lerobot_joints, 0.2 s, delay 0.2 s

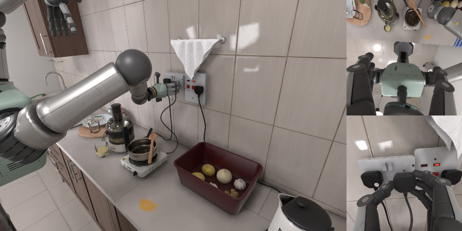R joints 123 30 -132 107 -17 -64 -130, 765 -144 442, 100 -1 0, -1 -100 1, 42, tips 0 -29 144, 23 27 146, 0 30 146, -23 19 146. L joints 169 8 -126 69 34 115 -5, 337 7 733, 0 0 -100, 0 -100 0, 126, tips 0 76 145, 23 -74 147, 0 -74 147, -23 -74 147. Torso joints 853. Camera 52 -816 698, 66 63 -41, 68 -73 -5
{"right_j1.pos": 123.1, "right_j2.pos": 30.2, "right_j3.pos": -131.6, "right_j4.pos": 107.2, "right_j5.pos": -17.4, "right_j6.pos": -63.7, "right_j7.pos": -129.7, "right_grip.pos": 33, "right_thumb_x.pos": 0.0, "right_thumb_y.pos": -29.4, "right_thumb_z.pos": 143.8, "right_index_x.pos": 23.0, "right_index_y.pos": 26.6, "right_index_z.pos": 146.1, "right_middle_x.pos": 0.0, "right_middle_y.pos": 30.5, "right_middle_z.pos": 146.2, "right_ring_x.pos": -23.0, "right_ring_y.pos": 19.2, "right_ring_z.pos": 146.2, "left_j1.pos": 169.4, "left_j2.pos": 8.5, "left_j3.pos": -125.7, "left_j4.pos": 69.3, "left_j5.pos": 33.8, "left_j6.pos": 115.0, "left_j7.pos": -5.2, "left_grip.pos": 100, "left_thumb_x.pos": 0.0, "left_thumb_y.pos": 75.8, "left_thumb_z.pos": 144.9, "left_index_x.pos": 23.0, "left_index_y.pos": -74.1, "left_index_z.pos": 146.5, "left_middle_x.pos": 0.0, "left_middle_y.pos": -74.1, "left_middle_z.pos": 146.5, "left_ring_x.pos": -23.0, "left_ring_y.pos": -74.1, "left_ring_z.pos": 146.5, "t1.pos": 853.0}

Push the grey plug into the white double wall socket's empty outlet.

{"right_j1.pos": 122.9, "right_j2.pos": 29.6, "right_j3.pos": -131.9, "right_j4.pos": 105.9, "right_j5.pos": -16.8, "right_j6.pos": -63.0, "right_j7.pos": -129.8, "right_grip.pos": 22, "right_thumb_x.pos": 0.0, "right_thumb_y.pos": 7.6, "right_thumb_z.pos": 126.8, "right_index_x.pos": 23.0, "right_index_y.pos": 4.0, "right_index_z.pos": 139.1, "right_middle_x.pos": 0.0, "right_middle_y.pos": 5.6, "right_middle_z.pos": 138.2, "right_ring_x.pos": -23.0, "right_ring_y.pos": -3.4, "right_ring_z.pos": 137.2, "left_j1.pos": 169.4, "left_j2.pos": 8.5, "left_j3.pos": -125.7, "left_j4.pos": 69.3, "left_j5.pos": 33.8, "left_j6.pos": 115.0, "left_j7.pos": -5.2, "left_grip.pos": 100, "left_thumb_x.pos": 0.0, "left_thumb_y.pos": 75.8, "left_thumb_z.pos": 144.9, "left_index_x.pos": 23.0, "left_index_y.pos": -74.1, "left_index_z.pos": 146.5, "left_middle_x.pos": 0.0, "left_middle_y.pos": -74.1, "left_middle_z.pos": 146.5, "left_ring_x.pos": -23.0, "left_ring_y.pos": -74.1, "left_ring_z.pos": 146.5, "t1.pos": 853.0}
